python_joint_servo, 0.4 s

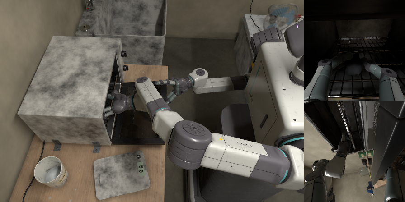R joints -26 14 -2 122 -74 23 -83, 468 -168 94, 84 54 3, -9 20 -98, 126, tips 0 -75 146, 12 74 147, -12 74 146. L joints 109 -1 -121 77 -153 65 17, 740 -57 142, 97 0 -26, -2 -100 -8, 27, tips 0 24 145, 12 -12 144, -12 -29 147. Torso joints 270. Camera 460 489 991, 4 -57 -82, -100 -6 0
right.servo_j([-0.449, 0.250, -0.036, 2.135, -1.285, 0.405, -1.444])
right.gripper.move(0.126)
right.move_thumb(0.000, -0.075, 0.146)
right.move_index(0.012, 0.074, 0.147)
right.move_middle(-0.012, 0.074, 0.146)
left.servo_j([1.903, -0.013, -2.110, 1.346, -2.671, 1.133, 0.304])
left.gripper.move(0.027)
left.move_thumb(0.000, 0.024, 0.145)
left.move_index(0.012, -0.012, 0.144)
left.move_middle(-0.012, -0.029, 0.147)
torso.move(0.270)

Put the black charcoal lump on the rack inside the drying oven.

right.move_middle(-0.012, 0.074, 0.147)
left.servo_j([1.903, -0.013, -2.111, 1.347, -2.670, 1.134, 0.304])
left.gripper.move(0.070)
left.move_thumb(0.000, 0.042, 0.145)
left.move_index(0.012, -0.048, 0.145)
left.move_middle(-0.012, -0.045, 0.147)
